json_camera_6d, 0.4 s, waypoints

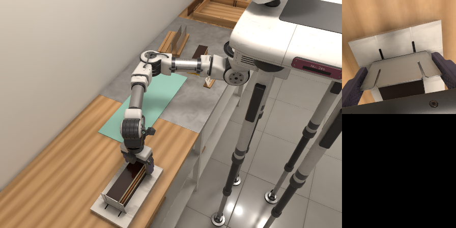R -126 200 1059, 3 67 74, 88 33 -33, 100. Base. Camera 984, -2 -67 -74
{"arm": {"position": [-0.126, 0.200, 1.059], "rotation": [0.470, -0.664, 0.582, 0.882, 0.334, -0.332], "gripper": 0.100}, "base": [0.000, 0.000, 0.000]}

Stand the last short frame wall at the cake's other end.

{"arm": {"position": [-0.126, 0.200, 1.060], "rotation": [0.474, -0.665, 0.577, 0.880, 0.339, -0.332], "gripper": 0.110}, "base": [-0.001, 0.000, 0.000]}
